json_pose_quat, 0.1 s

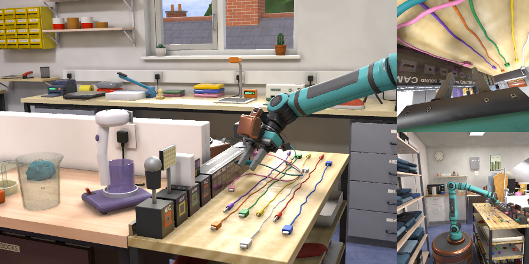R 602 194 67, 13 69 -71, -98 18 0, 43. Base. Camera -344 1385 471, 68 -70 -19, -72 -69 -3
{"arm": {"position": [0.602, 0.194, 0.067], "rotation": [0.293, -0.593, 0.709, 0.243], "gripper": 0.043}, "base": [0.000, 0.000, 0.000]}

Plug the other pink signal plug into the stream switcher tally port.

{"arm": {"position": [0.601, 0.209, 0.057], "rotation": [0.290, -0.608, 0.695, 0.250]}}
